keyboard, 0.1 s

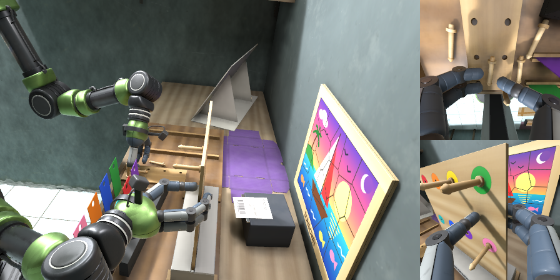R 10 386 456, 85 0 53, 53 0 -85, 31, tips 0 -25 145, 12 23 147, -12 23 146. L -163 565 785, 0 100 0, -14 0 -99, 18, tips 0 18 130, 12 -17 130, -12 -17 130. Base. Camera 614, 5 50 86, 100 -9 0

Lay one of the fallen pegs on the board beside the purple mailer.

R> x1 L> f9
